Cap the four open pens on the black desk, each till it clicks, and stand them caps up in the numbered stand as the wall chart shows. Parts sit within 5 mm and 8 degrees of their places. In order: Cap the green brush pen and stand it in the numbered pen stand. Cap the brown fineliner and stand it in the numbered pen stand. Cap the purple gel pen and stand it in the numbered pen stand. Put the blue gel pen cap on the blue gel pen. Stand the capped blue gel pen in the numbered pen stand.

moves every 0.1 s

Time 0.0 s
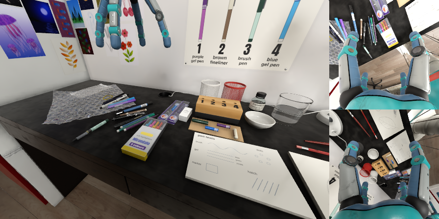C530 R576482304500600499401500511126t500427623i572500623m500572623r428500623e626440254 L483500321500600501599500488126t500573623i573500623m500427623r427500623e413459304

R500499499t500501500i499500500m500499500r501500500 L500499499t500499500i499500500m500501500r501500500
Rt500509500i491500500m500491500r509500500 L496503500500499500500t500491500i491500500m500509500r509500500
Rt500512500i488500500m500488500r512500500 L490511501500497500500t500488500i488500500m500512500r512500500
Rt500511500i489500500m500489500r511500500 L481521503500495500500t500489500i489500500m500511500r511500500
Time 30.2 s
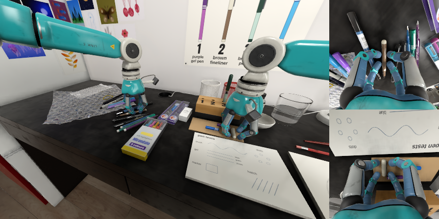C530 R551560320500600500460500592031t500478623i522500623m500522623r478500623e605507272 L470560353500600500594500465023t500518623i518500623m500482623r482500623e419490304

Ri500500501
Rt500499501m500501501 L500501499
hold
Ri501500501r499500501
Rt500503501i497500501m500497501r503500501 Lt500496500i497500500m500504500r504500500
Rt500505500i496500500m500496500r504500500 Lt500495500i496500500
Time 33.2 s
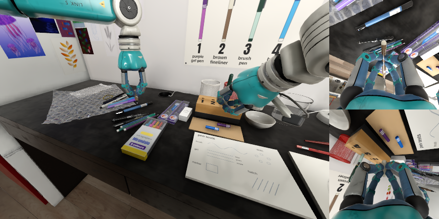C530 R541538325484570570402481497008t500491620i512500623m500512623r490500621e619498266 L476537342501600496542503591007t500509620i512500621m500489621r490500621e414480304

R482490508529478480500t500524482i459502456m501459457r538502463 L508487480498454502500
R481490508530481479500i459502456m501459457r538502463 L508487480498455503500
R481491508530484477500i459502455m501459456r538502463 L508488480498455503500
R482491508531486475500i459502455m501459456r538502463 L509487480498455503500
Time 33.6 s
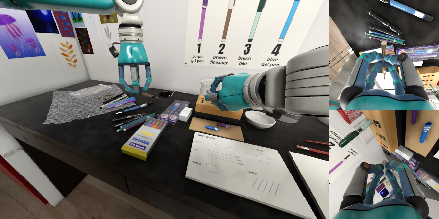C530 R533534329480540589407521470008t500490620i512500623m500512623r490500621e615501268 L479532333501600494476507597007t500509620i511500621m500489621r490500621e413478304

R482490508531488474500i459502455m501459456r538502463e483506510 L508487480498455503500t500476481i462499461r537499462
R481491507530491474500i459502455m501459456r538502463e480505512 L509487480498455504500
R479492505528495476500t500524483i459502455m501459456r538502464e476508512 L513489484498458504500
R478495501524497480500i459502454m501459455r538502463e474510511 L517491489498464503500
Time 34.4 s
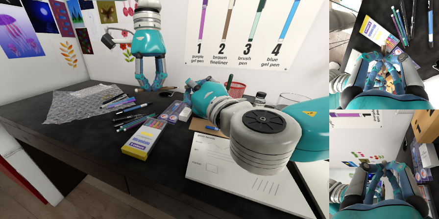C530 R519530331477500597431571484009t500490621i512500623m500512622r490500621e599507275 L490527326502600491415506552007t500509620i511500621m500489621r490500621e421475306

R499499499t501524483i459502454m501459455r538503464
Ri459502453m501459455r537503464 Lt500476482i462499460m501538461r537499461
Rt501523483i459502453m501459455r537503464 L501499500i462499460m501538461r537499461
Rt501523483i459502453m501459454r537503464 L504500502i462499460m501538461r537499461
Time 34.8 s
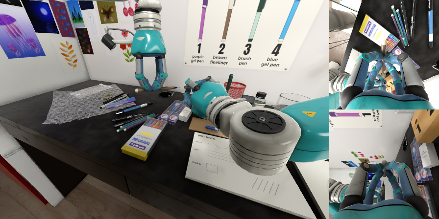C530 R519530331477500597431571484009t500490621i512500623m500512622r490500621e599507275 L491527326502600491415506552007t500509620i511500621m500489621r490500621e421476306

Ri459502453m501459455r537503465 L509500503i462499460m501538461r537499461
Rt501523484i459502453m501459455r537503465 L512500503i462499460m501538461r537499461
Rt501523484i459502453m501459454r537503465 L513499503i462499460m501538461r537499461
Rt501523484i459502452m501459454r537503465 L516499503i462499460m501538461r537499461
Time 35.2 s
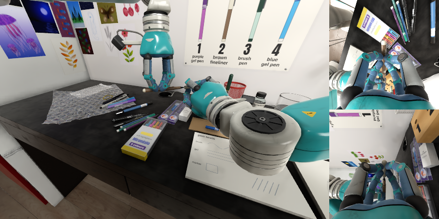C530 R519530331477500597431571484009t500490621i512500623m500512622r490500621e599507275 L495528328502600491415506552007t500509620i511500621m500489621r490500621e426476306

Rt501523484i459503452m501459454r537503465 L518499504i462499460m501538461r537498461
Rt501523484i459503452m501459454r537503465 L519499504i462498460m501538461r537498462
Rt501523484i459503452m501459454r537504465 L518499503t500477483i462498460m501538461r537498462
Ri459503452m501459454r537504466 L516499502i462498460m501538461r537498461
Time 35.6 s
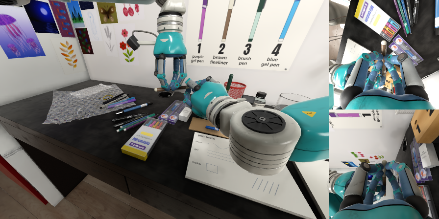C530 R519530331478500597431571484009t500490621i512500623m500512622r490500621e599507275 L503528330501600491415506552007t500509620i511500621m500489621r490500621e435476306

Rt501522485i459503452m501459454r537504466 L514499502i462498460m501538461r537498461
Rt501522485i459503452m501459454r537504466 L511498501i462498459m501538461r537498461
Rt501522485i459503451m501459453r537504466 Li462498459m501538461r537498461
Rt501522485i459503451m501459453r537504466 L505497499501500498500i462498459m501538461r537498461
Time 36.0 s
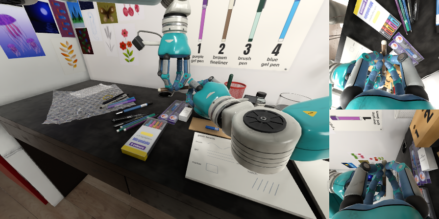C530 R521530332479500598431571485009t500490621i512500623m500512622r490500621e600506275 L505528331500600491415505552007t500509620i511500621m500489621r490500621e439475306

Rt501522485i459503451m501459453r537504466 Li462498459m501538461r537498461
Rt501522485i459503451m501459453r537504466 Li462498459m501538461r537498461
Rt501522485i459503450m502459453r537504466 Li462498459m501538461r537498461
Rt501522486i459503451m502459453r537504467 L501497498i462498459m501538461r537498461
Rt501522486i459503451m502459453r536504467 L496497497i462498459m501538461r537498461
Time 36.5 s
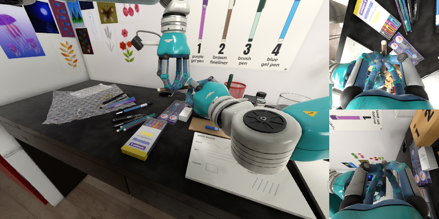C530 R520530332478500598431571485009t500490621i512500623m500512622r490500621e600506275 L505528330501600491415506552007t500509620i511500621m500489621r490500621e438475306

Rt501522486i459503450m502459453r536504467 L493498497i462498459m501538461r537498461
Rt501522485i459503450m502459452r536504467 L492498497i462498459m501538461r537498461
Rt501522485i459503450m502459452r536504467 L494498498i462498459m501538461r537498461
Rt501522485i459503450m502459452r536504467 Li462498459m501538461r537498461
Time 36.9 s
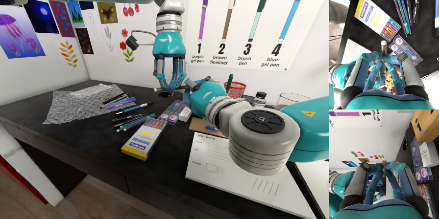C530 R518530331477500597431571484009t500489621i512500623m500512622r490500621e599507275 L503528330502600491415507552007t500509620i511500621m500489621r490500621e434475306

Rt501522485i459503450m502459452r536504467 L498499499i462498459m501538460r537498461
Rt501521486i459503450m502459452r536504468 Lt501477484i462498459m501538461r537498461
Rt501521486i459503450m502459452r536505468 Lt500482489i468498472m501532473r531498473
Rt501521486i459503450m502459452r536505468 Lt500494497i487499493m500513493r512499493
Rt501521486i459503449m502459452r536505468 Lt500501500i501500500m500499500r499500500
Rt501521486i459503449m502459452r536505468 Lt500502500i502500500m500498500r498500500
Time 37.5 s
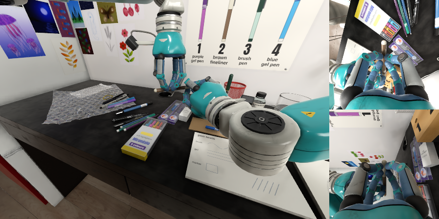C530 R518530331477500597431571484009t500489621i512500623m500512622r490500621e599507275 L502528330502600491415507552010t500510621i513500622m500487622r488500622e434476306

Rt501521486i459503449m502459451r536505468 Lt500503500i503500500m500497500r497500500
Rt501521486i459503449m502459451r536505468 Lt500504500i504500500m500497500r497500500
Rt501521487i459503449m502459452r536505469 Lt500510501i509500500m500492500r491500500
Rt501521487i459503449m502459452r536505469 Lt500511502i510500501m500491501r491500501
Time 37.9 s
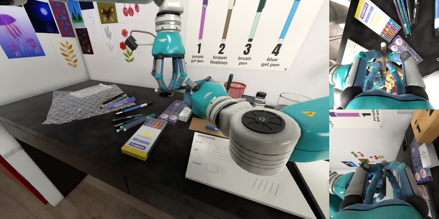C530 R519530331477500597431571484009t500489621i512500623m500512622r490500621e599507275 L502528330502600491415506552021t500517621i518500622m500482622r483500622e434476306

Rt501521487i459503449m502459452r536505469 Lt500508502
Rt501521486i459503448m502459451r536505469 Li503500501m500497501
Rt501521486i459503448m502459451r536505469 Lr498500501
Rt501521486i459503448m502459451r536505469
Rt501520487i459503448m502459451r535505470 L499496499
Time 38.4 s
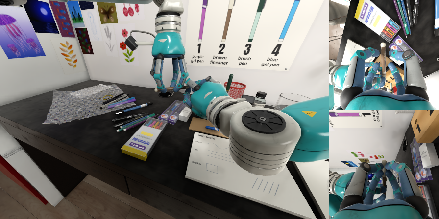C530 R519530331477500597431571484009t500489621i512500623m500512622r490500621e599507275 L502528330502600491415506552032t500523623i523500623m500477623r477500623e434476306

Rt501520487i459503448m502459451r535505470 L498489499
R501497500t501520487i459503448m502459451r535505470 L496481499
R508493504500501498500t501520487i459503448m502459451r535505470 L489481498500497501500
R515488509501503493500t501520487i459503448m502459451r535506470 L482489497501492501500
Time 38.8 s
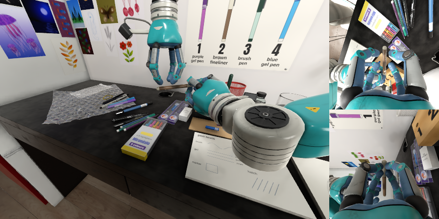C530 R521528333478500598433572485009t500489622i512500623m500512622r490500621e600505275 L499522329502600492413506549032t500523623i523500623m500477623r477500623e431473307

R517486511501508480500t501520487i459503447m502459450r535506470 L474509497502487501500
R516486511501512467500t501520487i459503447m502459450r535506470e492473515 L469528498503484502500
R515486511499514459500t501520487i459503447m502459450r535506470e486469518 L467538498503482502500e469523496
R516485512497515456500t501520487i459503447m502459450r535506470e483469518 L468538498503482502500
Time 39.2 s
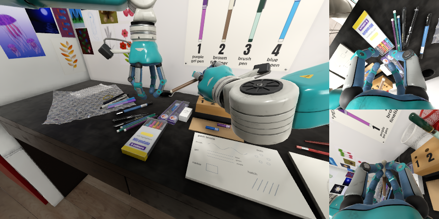C530 R529523338497506600474596493009t500489622i512500623m500512622r490500621e599495280 L486534329501600496404502527032t500523623i523500623m500477623r477500623e419478305

R517486511494514456500t501520488i459503447m502459450r535506471e482469516 L469537498503482501500
R517485512492513456500t501520488i459503447m502459450r535506471 L471533498503483501500
R516488514489512457500t501519488i459503447m502459450r535506471 L478525498502488501500
R514492516487512458500t501520488i459503447m502459450r535506471 L485517498501492501500
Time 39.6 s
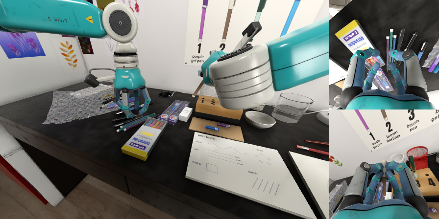C530 R536519344521513597535591480009t500489622i512500623m500512622r489500621e591481286 L475547329500600500400500506032t500523623i523500623m500477623r477500623e408485302

R513496519487510463500t501520488i459503447m502459450r535506471 L493508499
R511501520488508471500t501520488i459503447m502459450r535506472
R510504520492505484500t501520488i459503447m502459450r534506472
R508505518497502494500t501520488i459503447m502459450r534506472
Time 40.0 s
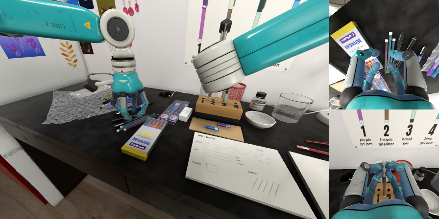C530 R541520353536516592562570464009t500489622i512500623m500512622r489500621e583475289 L474549328500600500400500504032t500523623i523500623m500477623r477500623e407486302

R504503510t501520488i459503447m502459450r534506472
Rt501520488i459503447m502459450r534506472
R500499499t501519488i459503447m502459450r534506472
Rt501519488i459503447m502459450r534507472
R500499500499500500500t501519488i459503446m502459449r534507472
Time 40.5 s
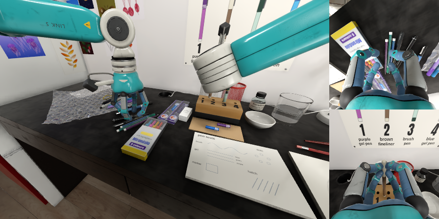C530 R542521355536515592562570464009t500489622i512500623m500512622r489500621e583476289 L474548328500600500400500504032t500523623i523500623m500477623r477500623e407486302

R501499503497499500500t501519488i459503446m502459449r534507472
R503498506494499499500t501519488i459503446m502459449r534507472
R506499508492500500500t501519488i459503446m502459449r534507472
R508500509492500501500t501519488i459503446m502459449r534507472
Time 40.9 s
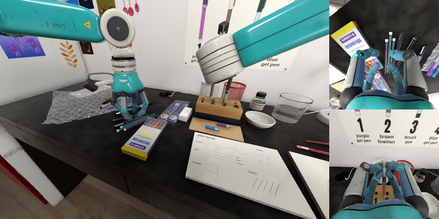C530 R543521357535523591563566459009t500489622i512500623m500512622r489500621e585474289 L474548328500600500400500504032t500523623i523500623m500477623r477500623e407486302

R508500508493500501500t501519488i459503446m502459449r534507473
R506499506494500501500t501519488i459503446m502459449r534507473
R504500504496500501500t501519488i459503446m502459449r534507473
R503503503498500500500t501519488i459503446m502459449r534507473
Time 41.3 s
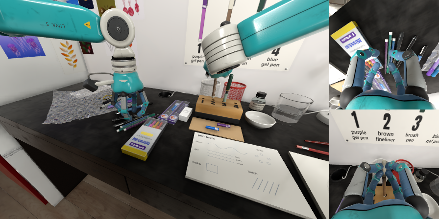C530 R546522361535531588562563453009t500489622i512500623m500512622r489500621e587473288 L474548328500600500400500504032t500523623i523500623m500477623r477500623e407486302

R503505501499500500500t501519488i459503446m502459449r534507473
R501505501t501519488i459503446m502459448r534507473
R501503503t501519488i459503446m502459448r534507473
R501501504t501519488i459503446m502459448r534508473
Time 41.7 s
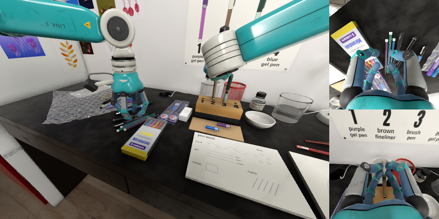C530 R547525362535532588562563453009t500489622i512500623m500512622r489500621e587474288 L474548328500600500400500504032t500523623i523500623m500477623r477500623e407486302

R500500498505500499500t501519488i459503446m502459448r534508473
R498500491510500498500t501519489i459503446m502459449r533508474
R497501484514500497500t501519489i459503446m502459449r533508474
R497501481517500497500t501519489i459503446m502459449r533508474
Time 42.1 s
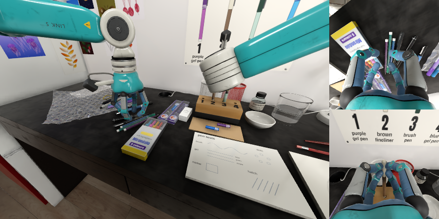C530 R546525358536517592564567463009t500489622i511500623m500511622r489500621e586477288 L474548328500600500400500504032t500523623i523500623m500477623r477500623e407486302

R496502480518500497500t501519488i459503446m502459448r533508474
R496503481517500497500t501519488i459503446m502459448r533508474
R497502488511500498500t501519488i459503446m502459448r533508474
R499500495t501519488i459503446m502459448r533508474
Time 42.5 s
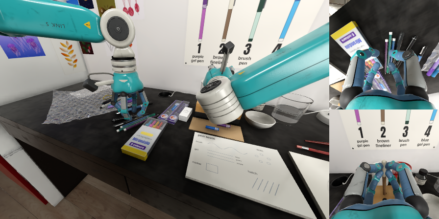C530 R545526352536498593566571476009t500489622i511500623m500511622r489500621e582484288 L474548328500600500400500504032t500523623i523500623m500477623r477500623e407486302

Rt501519488i459503446m502459448r533508474
Rt501519488i459503446m502459448r533508474
R500499499t501519488i459503446m502459448r533508474
R500505499t501519488i459503446m502459448r533508474
R500511499t501519488i459503446m502459448r533508474
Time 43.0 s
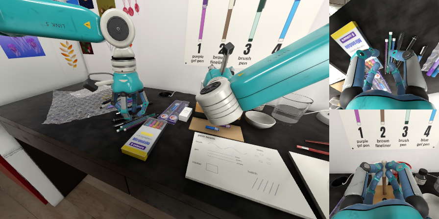C530 R545527352536498593566571476009t500489622i511500623m500511622r489500621e582485288 L474548328500600500400500504032t500523623i523500623m500477623r477500623e407486302

R500513498t501519488i459503446m502459448r533508474
R499511498t501519488i459503446m502459448r533508474
R499506499t501519488i459503446m502459447r533508474
R500501499t501519488i459503446m502459447r533508474
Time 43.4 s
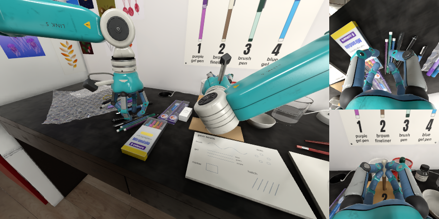C530 R545532352536497593566571477009t500489622i511500623m500511622r489500621e581488287 L474548328500600500400500504032t500523623i523500623m500477623r477500623e407486302

R500500498500500500500t501519488i459503446m502459447r533508474
Rt501519488i459503446m502459447r533508474
Rt501515492i463502461m503463463r528504481 Lt500496500i497500500m500504500r504500500
Rt500505497i484502490m502484490r510503495 Lt500495500i496500500r505500500
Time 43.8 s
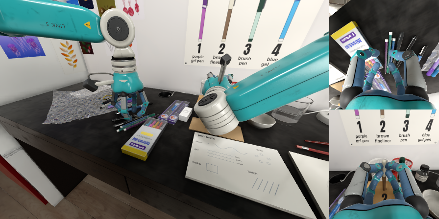C530 R545532352536497593566571477009t500489622i512500623m500511622r489500621e581488288 L474548328500600500400500504031t500522623i523500623m500478623r477500623e407486302

Rt500499500i501500500m500501500r499500500 Lm500505500r505500500
Rt500498500i502500500m500502500r499500500 Lt500497500i496500500m500504500r504500500
Rt500497500i503500500m500503500r498500500 Lt500496499i495500499m500506498r506500498
Rt500496499i503500499m500503499r497500499 Lt500487493i482500491m500518490r519500490
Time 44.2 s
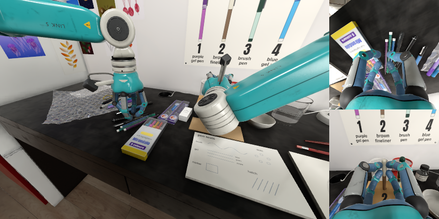C530 R545532351536497593566571477015t500486622i515500623m500514623r487500622e581488288 L474548328500600500400500504021t500517623i518500623m500483623r483500623e407486302

Rt500492500i508500499m500508500r492500500 Lt500497499i496500498m500505498r505500498
Rt500492501m500509500r490500501 Lt500503502i502500502m500496502r496500502
Rt500495501i505500500r492500501 Lt500507504m500491505
Ri502500501m500503501r497500501
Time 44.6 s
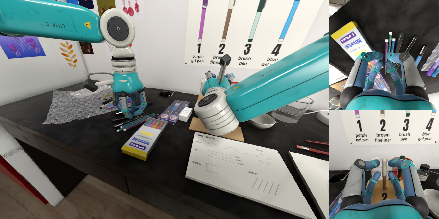C530 R545532351536498593566571476031t500478623i521500622m500522623r478500623e581488287 L474548328500600500400500504016t500515623i514500622m500486622r486500622e407486302

hold
Rm500499500
Li501500500
hold
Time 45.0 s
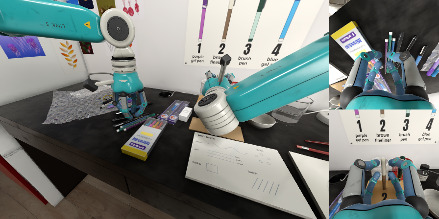C530 R545532351536498593566571476031t500478623i522500623m500522623r478500623e581488287 L474548328500600500400500504020t500517623i516500623m500483623r483500623e407486302

R500498498
R496497490
R492497481500500502500
R491497477501500510500
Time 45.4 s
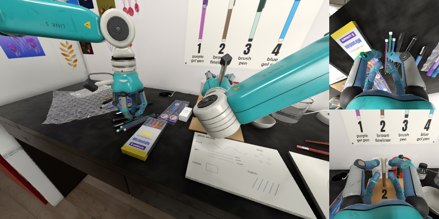C530 R543532348536498593565572476031t500478623i522500623m500522623r478500623e581488287 L474548328500600500400500504020t500517623i517500623m500483623r483500623e407486302

R493498477501500520500e505504498
R496499483502501531500e513508495
R498500489502503540500
R499501492502506544500
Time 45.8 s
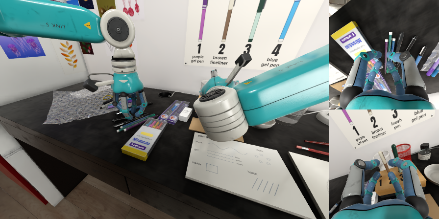C530 R541532341536509593536590477031t500478623i522500623m500522623r478500623e586492285 L474549328500600500400500504020t500517623i517500623m500483623r483500623e407486302

R500501493503508544500
R500502494503510543500
R501502494502512542500
R502502494502514542500
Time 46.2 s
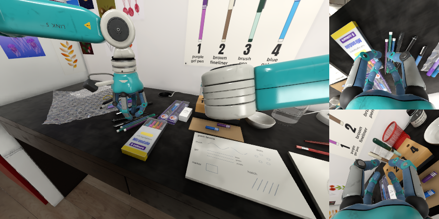C530 R541534338535533588463591480031t500478623i522500623m500522623r478500623e593502280 L474549328500600500400500504020t500517623i517500623m500483623r483500623e407486302

R502503495502516541500
R502504495502519540500
R502504495501520540500
R503504496500522539500e498523486
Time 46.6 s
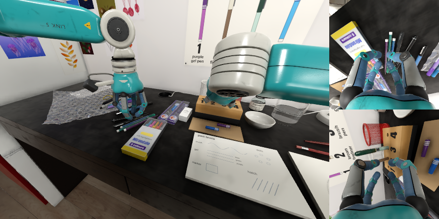C530 R542537336531553579415552499031t500478623i522500623m500522623r478500623e595513273 L474549328500600500400500504020t500517623i517500623m500483623r483500623e407486302

R503504497500524537500
R502504496500527535500
R503504496499528534500
R503504496498530533500
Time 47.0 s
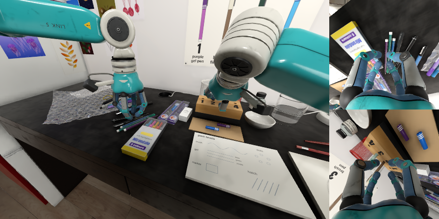C530 R543539334527570567406502535031t500478623i522500623m500522623r478500623e591523267 L474549328500600500400500504020t500517623i517500623m500483623r483500623e407486302

R503504497498531532500
R502504496497533530500
R503504496496534528500
R503505496496535526500
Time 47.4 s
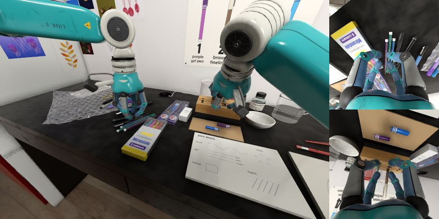C530 R544542333520584551441469575031t500478623i522500623m500522623r478500623e581531263 L474549328500600500400500504020t500517623i517500623m500483623r483500623e407486302

R503504497495537524500
R502504497494537522500
R502504497494537520500e489498504
R502504497494535517500e518486513
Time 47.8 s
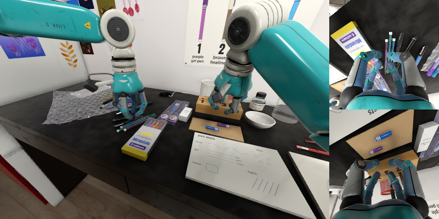C530 R545545331513593533500466594031t500478623i522500623m500522623r478500623e572533262 L474549328500600500400500504020t500517623i517500623m500483623r483500623e407486302

R503503498494534514500e528480517
R504503497493535513500e522481514
R503503497491538513500e515484512
R503504497490540512500e511486510
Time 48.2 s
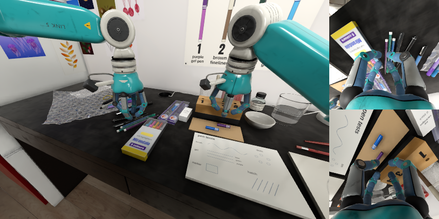C530 R546547330507598517554482582031t500478623i522500623m500522623r478500623e581525269 L474549329500600500400500504020t500517623i517500623m500483623r483500623e407486302

R503504497490539510500e508488508
R502503497491533507500e505491506
R502502497493524504500e503495504
R501501498496514502500
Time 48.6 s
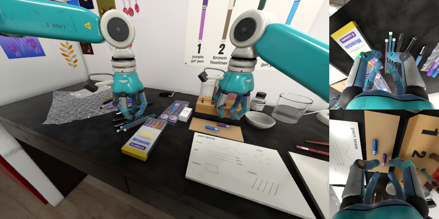C530 R547549329501600501587499549031t500478623i522500623m500522623r478500623e584521271 L474549328500600500400500504020t500517623i517500623m500483623r483500623e407486302

R500500499499506501500
hold
hold
R501501499502500499500e506499499 L499508500494500494500
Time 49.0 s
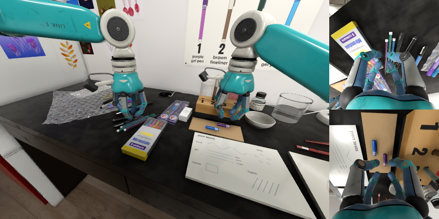C530 R547549328500600500590500544031t500478623i522500623m500522623r478500623e583521271 L474549328500600500400500504020t500517623i517500623m500483623r483500623e407486302

R502505499504501498500e510500497 L499516500488501489500
R502508498506501498500e511503494 L499519500488501489500
R502509498507501498500e510505492 L500516500492501492500
R503509498507502498500e508507492 L498511501496500496500
